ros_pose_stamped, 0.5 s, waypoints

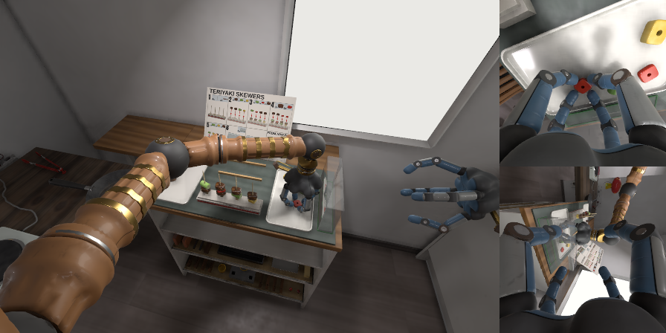R 561 -392 260, 12 94 -33, 73 14 67, 112, tips 0 -66 179, 66 0 179, 0 66 178, -66 0 178. L 672 -113 31, 0 0 -100, 94 34 0, 33, tips 0 26 178, 25 0 178, 0 -27 178, -26 0 178. Base. Head 7 45. Camera 117 6 760, 70 9 -70, 12 -99 0
right_pose: {position: {x: 0.5612, y: -0.3920, z: 0.2602}, orientation: {x: -0.359, y: -0.731, z: -0.549, w: 0.188}}
right_gripper: {position: 0.1118}
right_thumb: {thumb_x: 0.0000, thumb_y: -0.0655, thumb_z: 0.1786}
right_index: {index_x: 0.0658, index_y: 0.0000, index_z: 0.1787}
right_middle: {middle_x: 0.0000, middle_y: 0.0658, middle_z: 0.1784}
right_ring: {ring_x: -0.0658, ring_y: 0.0000, ring_z: 0.1784}
left_pose: {position: {x: 0.6723, y: -0.1132, z: 0.0313}, orientation: {x: 0.576, y: 0.817, z: 0.002, w: 0.000}}
left_gripper: {position: 0.0329}
left_thumb: {thumb_x: 0.0000, thumb_y: 0.0260, thumb_z: 0.1780}
left_index: {index_x: 0.0253, index_y: -0.0002, index_z: 0.1781}
left_middle: {middle_x: 0.0002, middle_y: -0.0265, middle_z: 0.1780}
left_ring: {ring_x: -0.0264, ring_y: 0.0001, ring_z: 0.1781}
base: {forward: 0.0000, left: 0.0000, turn_left: 0.000}
head: {pan: 0.121, tilt: 0.779}

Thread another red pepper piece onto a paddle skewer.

right_pose: {position: {x: 0.5614, y: -0.3919, z: 0.2601}, orientation: {x: -0.359, y: -0.731, z: -0.549, w: 0.188}}
right_gripper: {position: 0.1122}
right_thumb: {thumb_x: 0.0000, thumb_y: -0.0652, thumb_z: 0.1786}
right_index: {index_x: 0.0661, index_y: 0.0000, index_z: 0.1784}
right_middle: {middle_x: 0.0000, middle_y: 0.0661, middle_z: 0.1784}
right_ring: {ring_x: -0.0661, ring_y: 0.0000, ring_z: 0.1784}
left_pose: {position: {x: 0.6730, y: -0.1131, z: 0.0303}, orientation: {x: 0.576, y: 0.817, z: 0.001, w: 0.000}}
left_gripper: {position: 0.0261}
left_thumb: {thumb_x: 0.0000, thumb_y: 0.0239, thumb_z: 0.1769}
left_index: {index_x: 0.0215, index_y: -0.0002, index_z: 0.1769}
left_middle: {middle_x: 0.0001, middle_y: -0.0227, middle_z: 0.1759}
left_ring: {ring_x: -0.0226, ring_y: 0.0000, ring_z: 0.1759}
